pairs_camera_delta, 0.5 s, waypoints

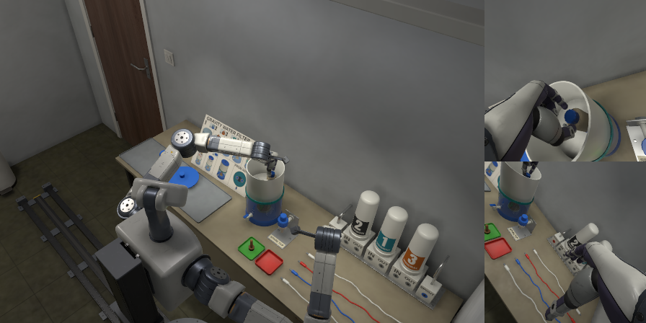R 274 301 1326, 1 74 67, 37 -63 69, 96, tips 15 -12 123, 21 106 124, 4 106 125, -13 107 122, -28 104 102. L 132 45 1744, 2 74 67, -40 62 -68, 19, tips 15 -24 124, 15 -71 125, 6 -43 74, -10 -40 66, -21 -40 59. Base. Camera 1519, -1 -74 -67

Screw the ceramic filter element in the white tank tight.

R: position x=+0 y=+0 z=+0 thumb thumb_x=+0 thumb_y=+0 thumb_z=+0 | L: position x=+0 y=+8 z=+7 rotation rx=-0.6 ry=-35.9 rz=-31.8 grip=-7 thumb thumb_x=+0 thumb_y=-4 thumb_z=+1 index index_x=+0 index_y=+5 index_z=+0 middle middle_x=+0 middle_y=+0 middle_z=+0 ring ring_x=+0 ring_y=+0 ring_z=-1 little little_x=+0 little_y=+1 little_z=+1 | base forward=+0 left=+0 turn_left=+0.0
